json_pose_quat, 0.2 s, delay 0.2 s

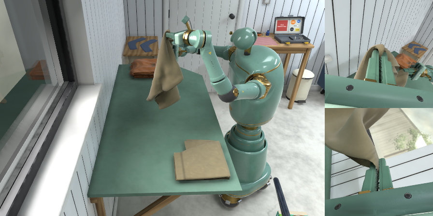R 597 -54 383, 52 84 13, -2 -15 99, 4. L 602 250 620, 64 -76 -14, -77 -64 0, 3. Base. Camera 680 1527 1039, -3 -83 -55, -100 3 0
{"right": {"position": [0.597, -0.054, 0.383], "rotation": [0.184, 0.201, 0.627, 0.730], "gripper": 0.004}, "left": {"position": [0.602, 0.250, 0.620], "rotation": [0.275, 0.685, -0.321, 0.594], "gripper": 0.003}, "base": [0.000, 0.000, 0.000]}

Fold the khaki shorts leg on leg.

{"right": {"position": [0.590, -0.057, 0.415], "rotation": [0.268, 0.133, 0.676, 0.673], "gripper": 0.006}, "left": {"position": [0.605, 0.265, 0.586], "rotation": [0.273, 0.689, -0.322, 0.589], "gripper": 0.005}}
